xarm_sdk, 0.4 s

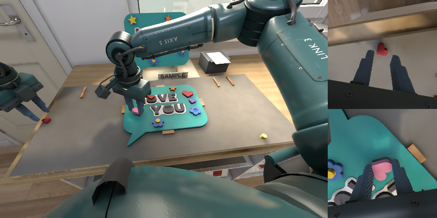R 429 -15 50, 0 0 -100, 66 75 0, 31. L 488 295 61, 0 0 -100, 85 -52 0, 28. Base. Head -16 48. Camera 105 -22 391, 64 -19 -74, -28 -96 0
right.set_servo_cartesian([428.8, -15.1, 50.4, 179.9, -0.1, 138.6])
right.set_gripper_position(236)
left.set_servo_cartesian([488.4, 294.5, 60.9, 180.0, 0.0, 58.5])
left.set_gripper_position(220)
base.move(0.0, 0.0, 0.0)
head.move(-16.4, 47.9)

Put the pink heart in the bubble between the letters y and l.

right.set_servo_cartesian([428.9, -15.6, 47.8, 180.1, -0.1, 139.0])
right.set_gripper_position(190)
left.set_servo_cartesian([488.2, 294.1, 50.3, 179.9, 0.0, 58.5])
base.move(-0.1, 0.0, 0.0)
